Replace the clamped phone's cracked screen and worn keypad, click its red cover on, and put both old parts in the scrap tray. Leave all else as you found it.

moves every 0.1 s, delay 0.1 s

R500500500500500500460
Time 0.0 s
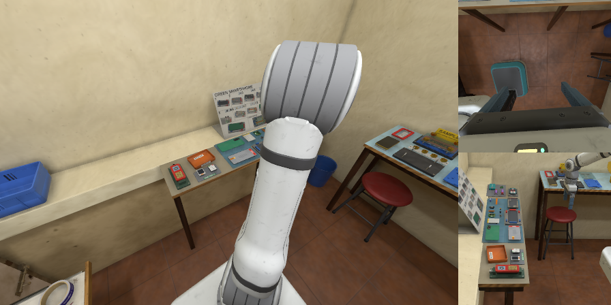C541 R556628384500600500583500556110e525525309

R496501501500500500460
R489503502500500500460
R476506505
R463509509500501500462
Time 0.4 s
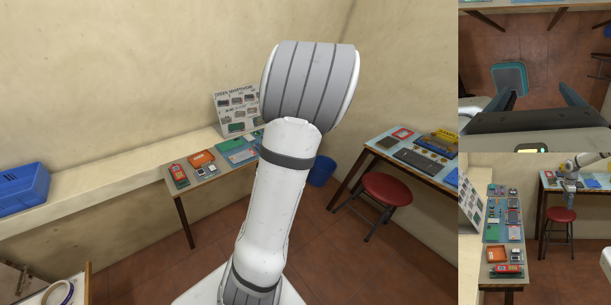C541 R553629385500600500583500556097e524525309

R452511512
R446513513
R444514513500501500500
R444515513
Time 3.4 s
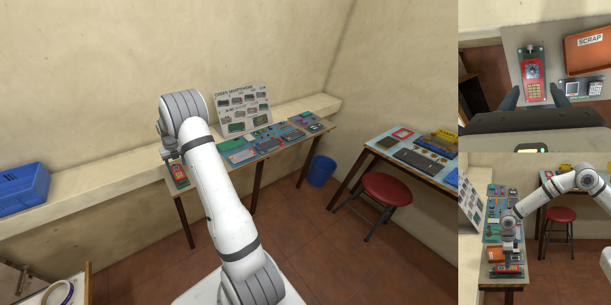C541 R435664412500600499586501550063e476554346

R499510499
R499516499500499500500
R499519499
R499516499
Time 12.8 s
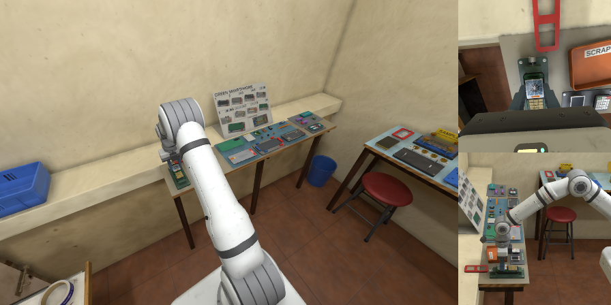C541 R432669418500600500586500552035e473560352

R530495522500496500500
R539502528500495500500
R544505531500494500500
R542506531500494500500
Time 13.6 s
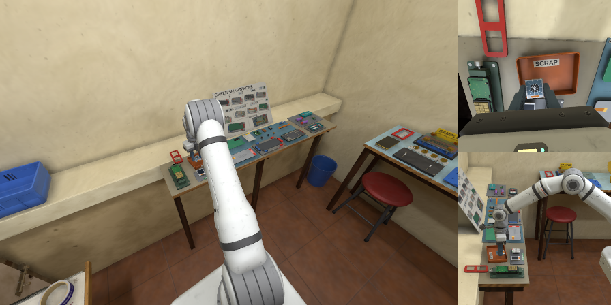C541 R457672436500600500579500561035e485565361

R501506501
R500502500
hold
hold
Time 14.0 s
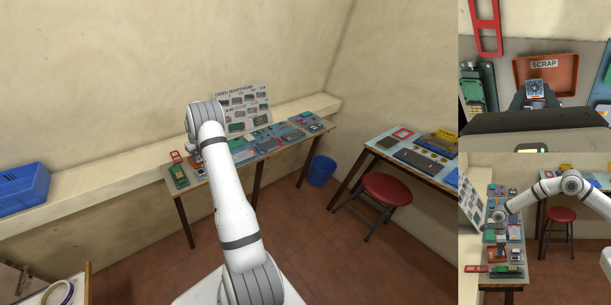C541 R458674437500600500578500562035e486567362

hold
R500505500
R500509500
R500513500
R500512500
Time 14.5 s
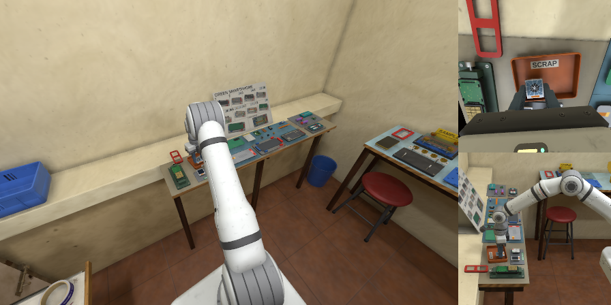C541 R458676437500600500578500562035e485568363

R500510499
R500507500
hold
hold
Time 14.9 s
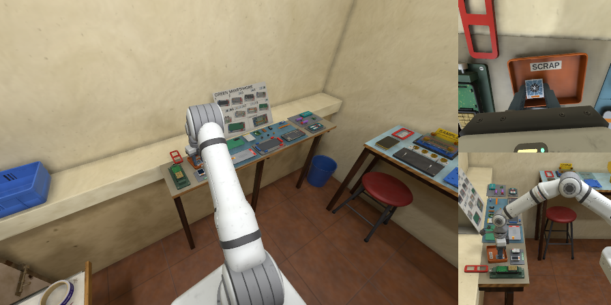C541 R457680436500600500578500562035e485570364

hold
R500500500500500500511
hold
hold
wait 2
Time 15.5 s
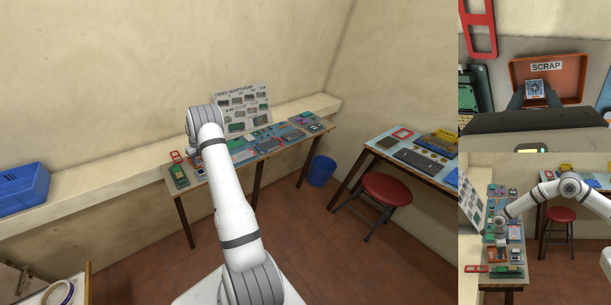C541 R457680437500600500578500562045e485570364

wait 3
R500494500
R501487498
R503477491500502500500
R505474481500504500500
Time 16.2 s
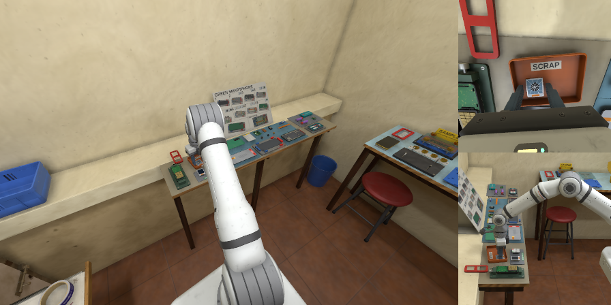C541 R458678436500600500578500562046e485569363

R509480467500506500500
R512492456500508500500
R512502459500507500500
R508507470500506500500
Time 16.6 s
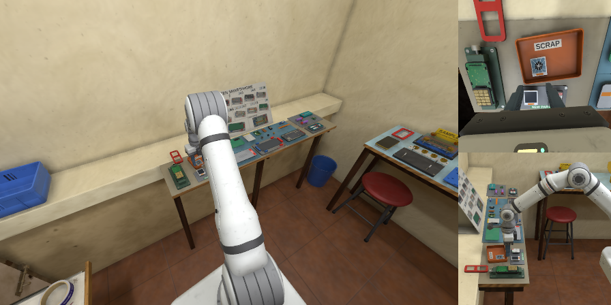C541 R461671425500600500583500556046e488556355

R504509484
R502510494499501499500
R500507499
R500505501
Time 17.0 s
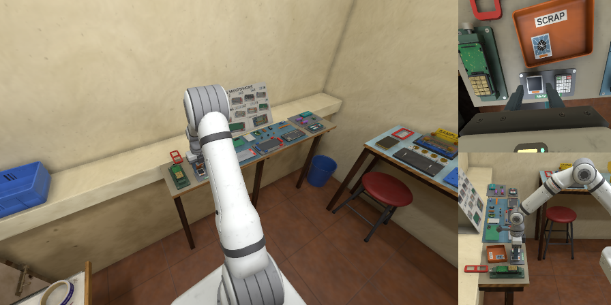C541 R463674417500600500586500551046e488553352

R500502500
hold
hold
R500503500
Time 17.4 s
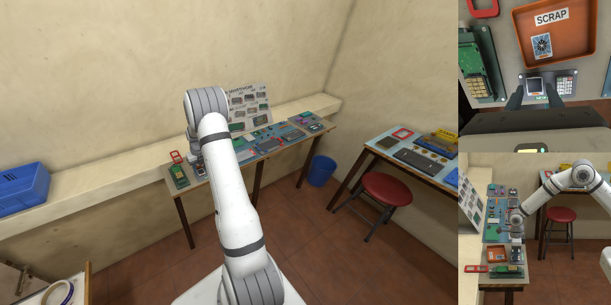C541 R463675417500600500586500551046e488554352

R500506500
R500507500
R500505500
hold
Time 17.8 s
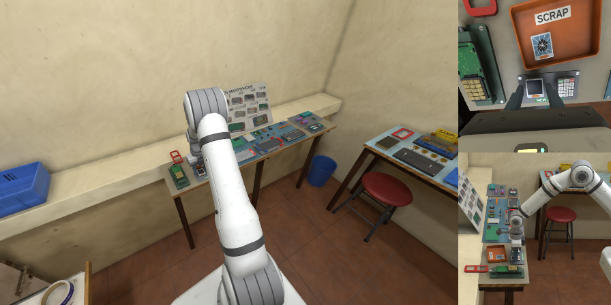C541 R463677417500600500586500551046e488555353

hold
R500500500500500500493
hold
hold
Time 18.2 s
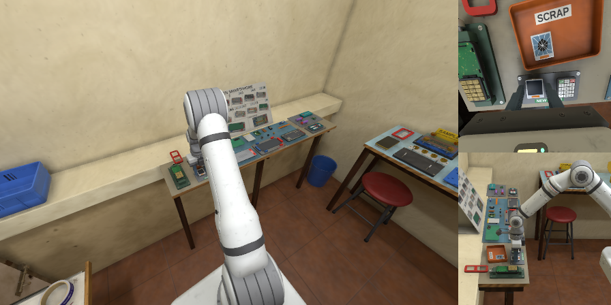C541 R463678417500600500586500551040e487555354

R500499500500500500493
hold
R500500500500500500493
hold
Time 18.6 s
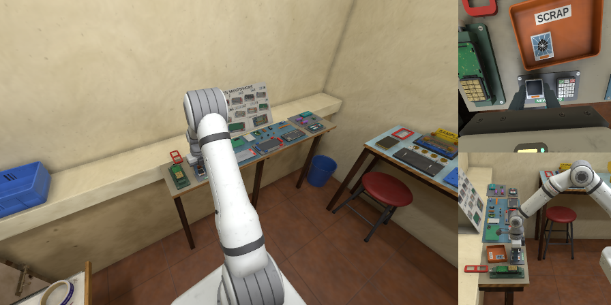C541 R463678417500600500586500551035e487555354

R500500500500500500493
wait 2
R500493500
R498485500
R487478500
R472476500
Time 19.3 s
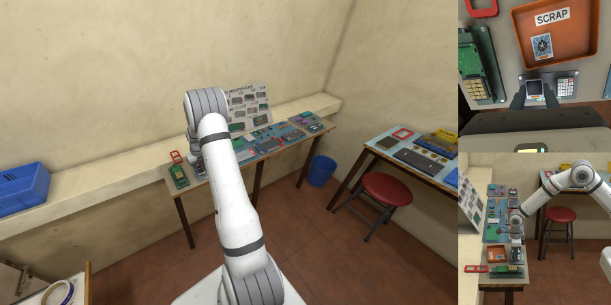C541 R462674417500600500586500551035e487553352

R456483501
R447490502
R445495502
R449497502
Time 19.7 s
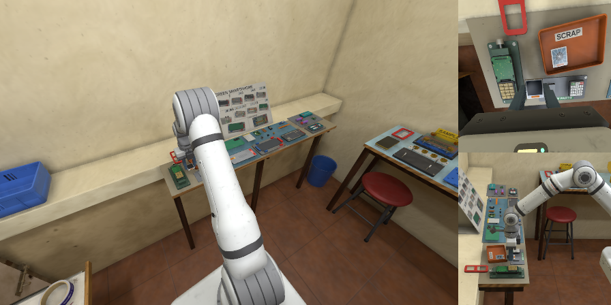C541 R445668417501600500586500551035e478556350

R464503501
R479509501
R492511500
R498508500
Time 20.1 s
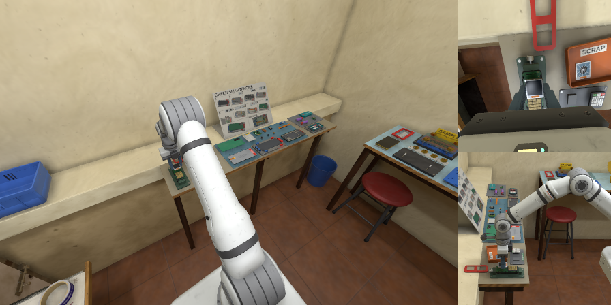C541 R432669417501600500586500551035e473560351

hold
hold
R500500500
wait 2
R500502500
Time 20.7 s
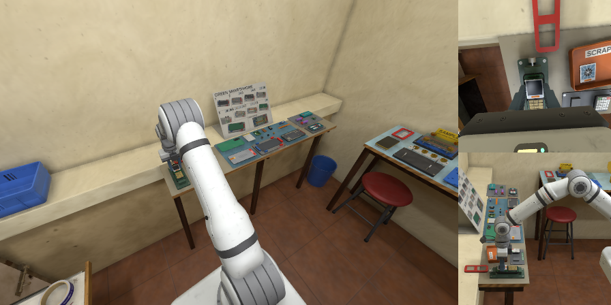C541 R431671417500600500586500551035e472561352

R500504500
R500506500
R500505500
hold
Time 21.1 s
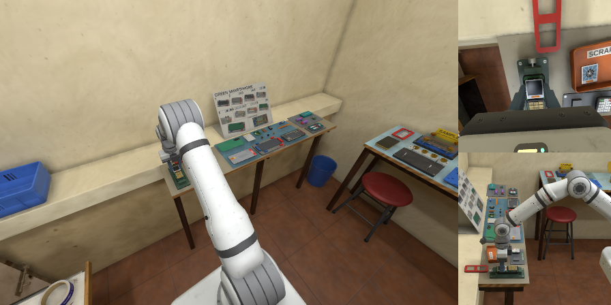C541 R431673418500600500586500551035e472562352

hold
R500502499500500500510
hold
hold
hold
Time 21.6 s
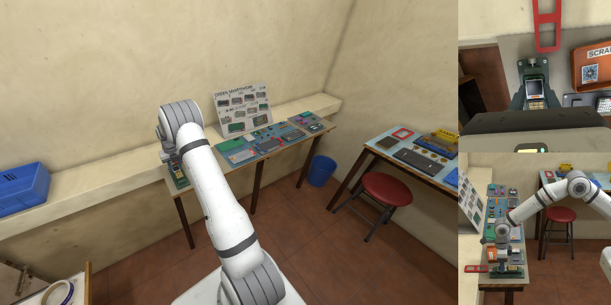C541 R431673418500600500586500551041e472562352

hold
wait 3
R499495499
R501489497
R507482487
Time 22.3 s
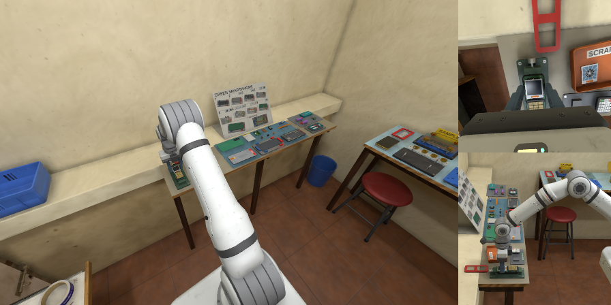C541 R431673417500600500586500551045e472562352

R514481476
R516488473
R514498477
R508506486
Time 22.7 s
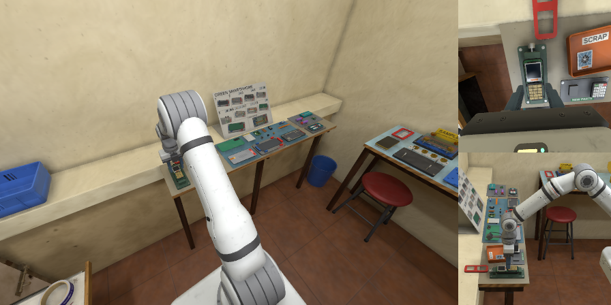C541 R435666410500600500586500551045e475553346

R503508494
R500507499
R500505500
hold
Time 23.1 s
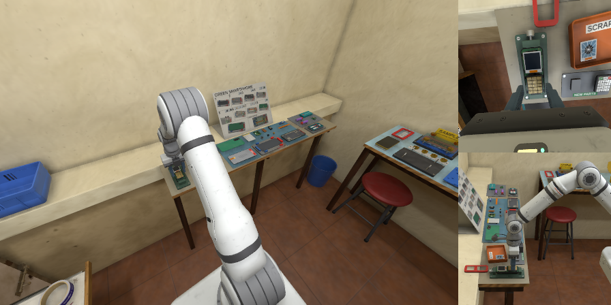C541 R438669406500600500586500551045e476552345

hold
R500500500
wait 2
R500504500
R500508500
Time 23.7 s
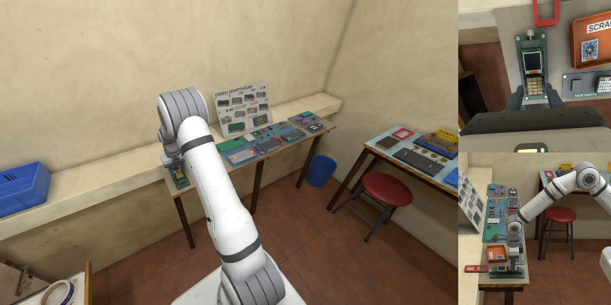C541 R438670406500600500586500551045e476552345

R501509500
R501506500
hold
hold
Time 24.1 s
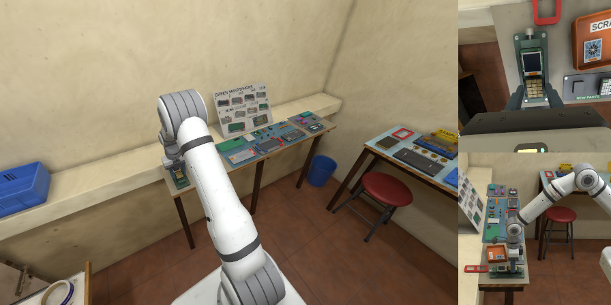C541 R438673406500600500586500551045e475554346

R500500500500500500493
hold
hold
R500500500500500500493
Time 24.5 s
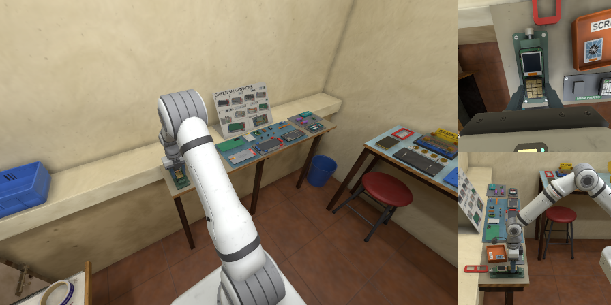C541 R438673406500600500586500551038e475554346

R500500500500500500493
hold
hold
R500500500500500500493
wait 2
R500493500
R501486502
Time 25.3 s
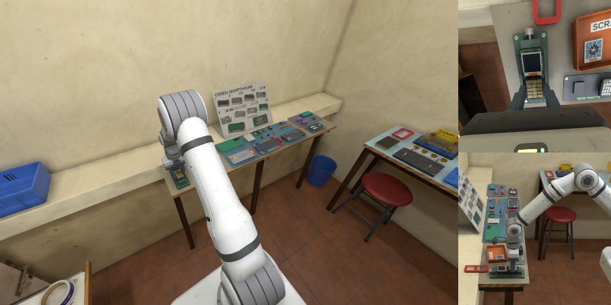C541 R438673406500600500586500551036e475554346

R507484512500499500500
R515488525500498500500
R523495540500497500500
R527501547500496500500
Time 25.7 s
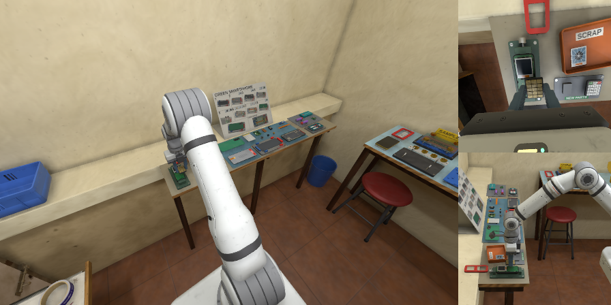C541 R443667416500600500585500553036e479555349

R530504551500495500500
R530505551500495500500
R530504551501496500500
R528505549501496500500
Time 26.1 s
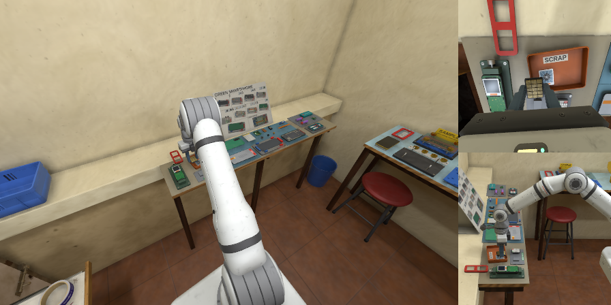C541 R453669434500600499581500558036e483562358

R524506542501497500500
R518508532500497500500
R510509518
R504509507
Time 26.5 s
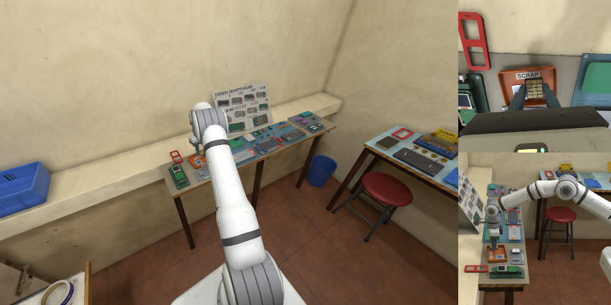C541 R462672449500600499578500562036e488575368

R501506501
hold
hold
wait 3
R500505499
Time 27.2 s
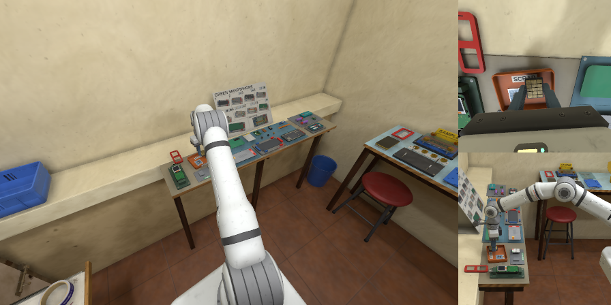C541 R463674450500600500578500562036e488577369

R500509499
R500513500
R500512500
R500510500
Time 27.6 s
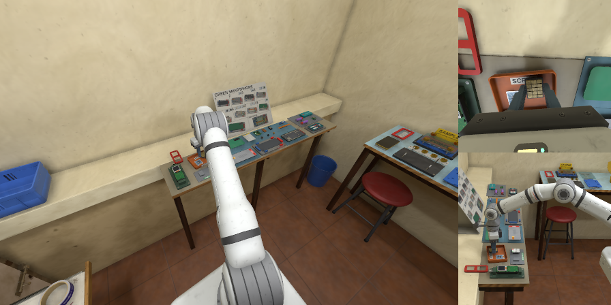C541 R462677450500600500578500562036e488579370

R500507500
hold
hold
hold
R500500500500500500510
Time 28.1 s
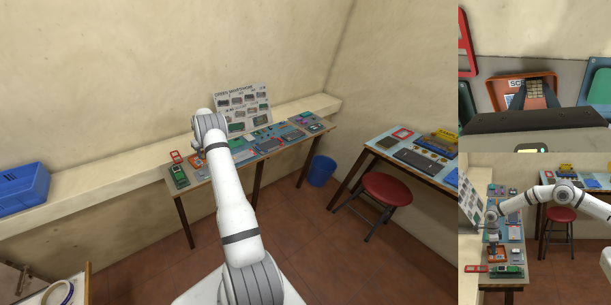C541 R462680450500600500578500562036e488581371

hold
hold
hold
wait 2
R500494500
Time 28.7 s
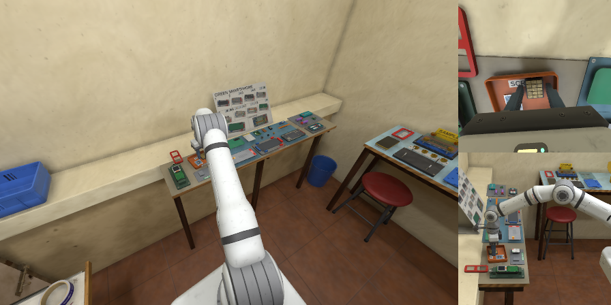C541 R462680450500600500578500562046e488581371

R501487498
R504477492500501500500
R509474484500502500500
R517480471500504500500
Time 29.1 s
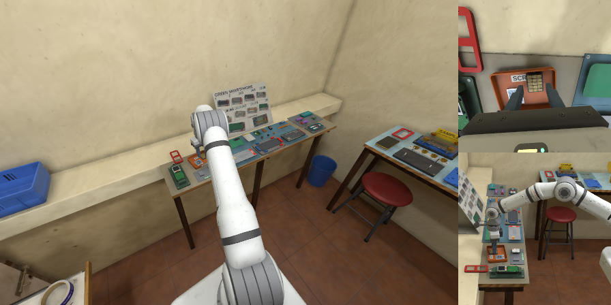C541 R463674448500600500579500561046e488577369

R523490459500506500500
R526497453500507500500
R524498455500507500500
R519503464500505500500
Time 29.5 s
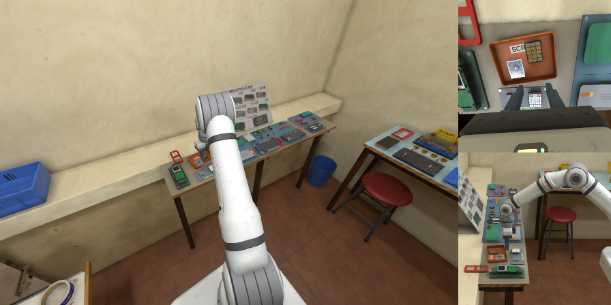C541 R472670433500600500584500555046e493560360

R513507476499504500500
R507510488499502500500
R503509496
R500507499
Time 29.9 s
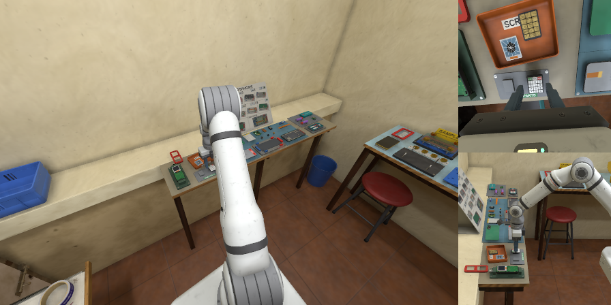C541 R477673424500600500586500551046e496554355

R500504500
hold
R500500500
hold
hold
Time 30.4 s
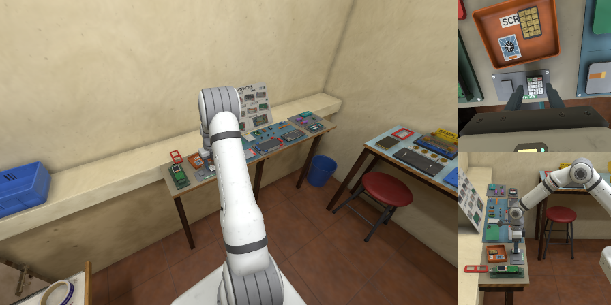C541 R477674424500600500586500551046e495555356

R501504500
R501508501
R501509501
R501506501500499500500
hold
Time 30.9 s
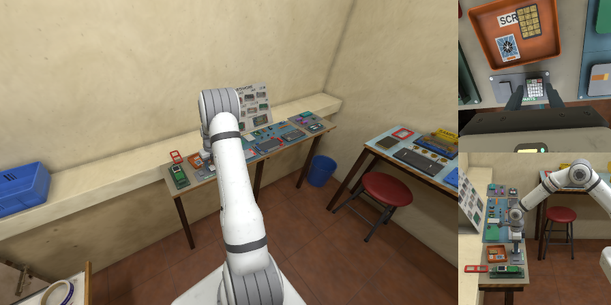C541 R477677424500600500586500551046e495556357

hold
hold
R500500499500500500493
hold
hold
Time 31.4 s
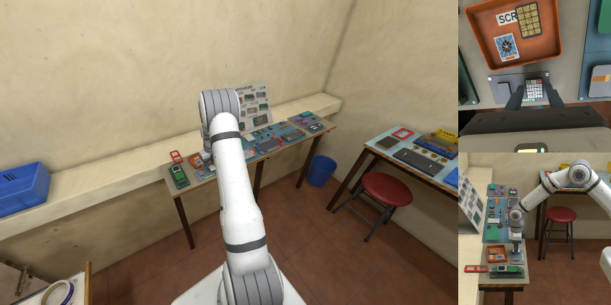C541 R478678424500600500586500552044e495557357

R500499500500500500493
hold
R500500500500500500493
hold
R500500500500500500493
hold
